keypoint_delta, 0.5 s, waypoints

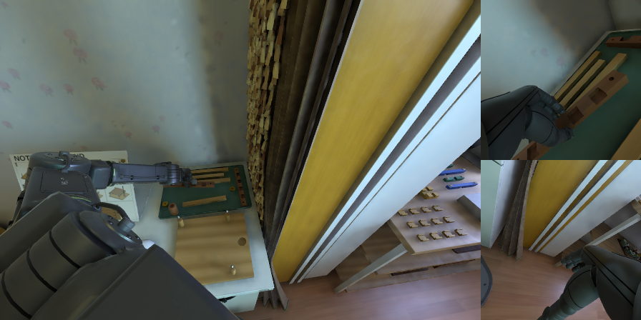R 312 863 -94, -3 100 -9, 31 10 94, 81, tips 13 -10 103, 18 89 104, 3 90 105, -11 90 102, -24 88 86. L -231 674 528, 0 100 0, -1 0 -100, 18, tips 13 -27 105, 18 -57 107, 2 -57 107, -8 -34 56, -17 -33 50. Base. Head 35 45. Camera 1493, 0 70 71, 100 0 0

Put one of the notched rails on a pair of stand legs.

R500500500 L554452433490500516508501483t500491498i500505499m500504499r500500500l499500499 B500500500 E499500
